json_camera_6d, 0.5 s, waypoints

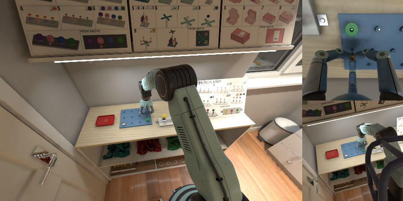R -35 95 832, 0 74 67, -93 -25 27, 10, tips 0 -14 132, 11 6 132, -11 6 132. Base. Head -25 42. Camera 666, 0 -74 -67
{"arm": {"position": [-0.035, 0.095, 0.832], "rotation": [-0.369, 0.624, -0.689, -0.930, -0.248, 0.273], "gripper": 0.010, "thumb": [0.000, -0.014, 0.132], "index": [0.011, 0.006, 0.132], "middle": [-0.011, 0.006, 0.132]}, "base": [0.000, 0.000, 0.000], "head": [-0.435, 0.732]}

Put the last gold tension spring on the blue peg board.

{"arm": {"position": [-0.034, 0.103, 0.840], "rotation": [-0.369, 0.624, -0.689, -0.930, -0.249, 0.272], "gripper": 0.000, "thumb": [0.000, -0.012, 0.131], "index": [0.008, 0.005, 0.129], "middle": [-0.007, 0.004, 0.129]}, "base": [0.000, 0.000, 0.000], "head": [-0.435, 0.732]}
